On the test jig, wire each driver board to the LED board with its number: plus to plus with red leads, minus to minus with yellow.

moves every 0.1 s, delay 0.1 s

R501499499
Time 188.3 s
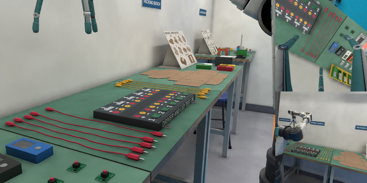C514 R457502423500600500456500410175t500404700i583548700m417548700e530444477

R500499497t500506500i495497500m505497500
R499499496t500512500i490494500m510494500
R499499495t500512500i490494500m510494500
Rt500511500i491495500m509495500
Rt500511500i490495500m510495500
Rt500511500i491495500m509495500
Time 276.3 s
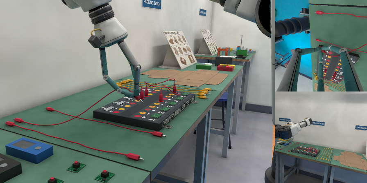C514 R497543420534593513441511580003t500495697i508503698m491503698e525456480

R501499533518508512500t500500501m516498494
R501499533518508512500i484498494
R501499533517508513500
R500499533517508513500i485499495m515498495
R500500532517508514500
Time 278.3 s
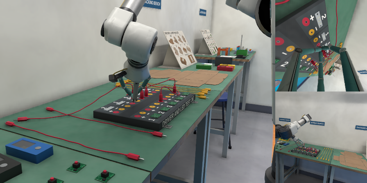C514 R495558468492568573496427568003t500496697i509503698m491504698e526447474

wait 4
R500498499
Ri487497496
Rm512497496
hold
Ri487497495
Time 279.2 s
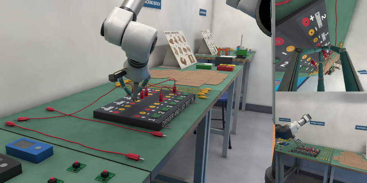C514 R495558468492568573496427568003t500496697i508503698m491504698e526447474

hold
R501499500
R500499503500500501500
R500500506500500503500i487498495
R500500508
R501501507499500503500
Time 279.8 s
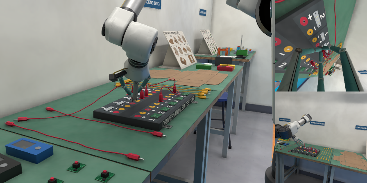C514 R495558470490568573498427568003t500496697i508503698m491504698e527447476

R500502504m512498496
R500503501
R501504499
R501504498
R501505498
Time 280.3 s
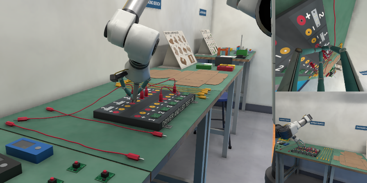C514 R495561471489568572499427569003t500496697i508503698m491504698e528448477

R500504499m513497496
R500503499i486498495
Rt500503499i487497495m512497496
hold
hold
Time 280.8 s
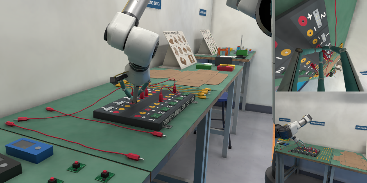C514 R495562471489568572499427569002t500497697i509504698m491505698e527449477

R501502499t500504498i485495494m513495494
R501503498t500505498i484494494m515494494
R501504498
R500504499
R500503499
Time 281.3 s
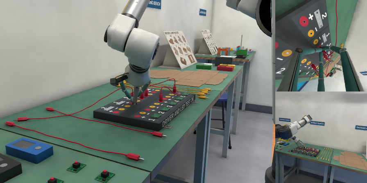C514 R495563471489568572499427569002t500498696i509504698m491505698e526450477

Rm515493494
Ri483494493
Rm514492494
hold
Rt500503499i488495495m511494496
R501499500t500501500i496498499m504498499
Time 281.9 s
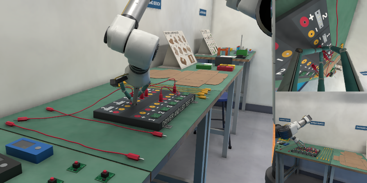C514 R495563471489568572499427568002t500499696i509504698m491506698e526450477

R501498500t500499500i501500500m499500500
R501497501t500499500i501501500m499501500
R500496501499500500500t500498500i502501500m498501500
R500495502494500499500t500497500i502502500m498502500e517503524
R500494503488500498500t500496500i503502500m497502500e530508541
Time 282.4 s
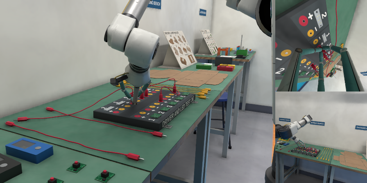C514 R495562472489570571499429570007t500496696i511505698m489506698e528450479

R500495505482500497500i501501500e543508552
R500495506479500497500t500495501
R499494506477500497500m501500500
R499494506477500497500i500501500m502499500
R499495507477500496500
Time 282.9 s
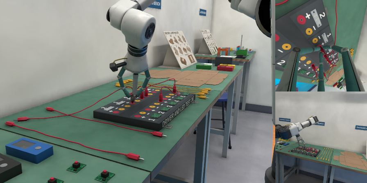C514 R495562473493589545496455589014t500490697i513506698m487508698e549453500

R499496507477500496500
R499497506477500496500
R499497506477500497500t500497502i499500501m500500501
R499497506479500497500t500499502i498499501m501499501
R499497506481500497500t500501502i497499501m502499501
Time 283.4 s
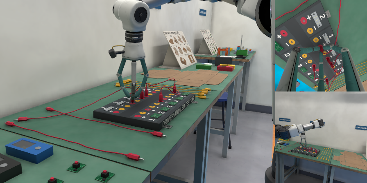C514 R495561474498599511494489599014t500488699i512507699m488507699e567463512

R500498504488500498500t500503500i496498500m503498500
Rt500505500i496498500m503498500
Rt500501500i499500500m504498500
R500499498t500508497i490495496m509495497
R500499498t500523490i472484486m527484486
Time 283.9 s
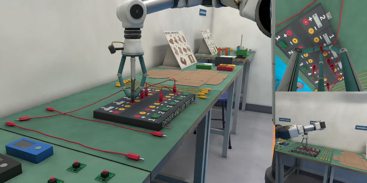C514 R495561474500600500494500600009t500490700i510505700m491506700e571466515

R500499497t500528487i465480481m534480481
R501501497m533481482
R501502498
R501505498
R502508498t500529487i462478478m536478479
